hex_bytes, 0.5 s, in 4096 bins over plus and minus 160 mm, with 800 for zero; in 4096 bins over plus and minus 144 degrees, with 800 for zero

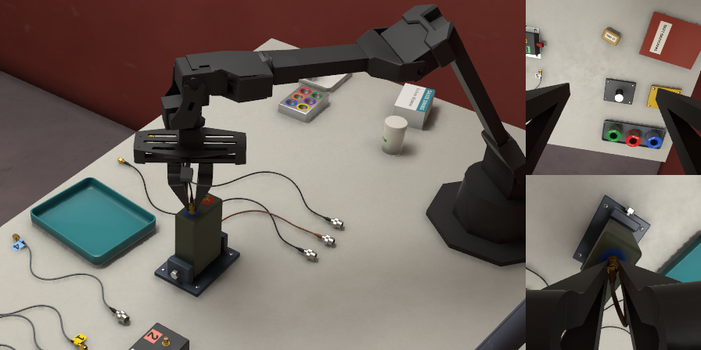R -53 779 962, 3 100 2, -100 3 -3, 7. L -300 615 437, 6 100 4, -48 7 -88, 66. Camera 1734, 4 60 80, 100 -6 0

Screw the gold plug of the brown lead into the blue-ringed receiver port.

80B8108007FB803846A8E800800800800800800000
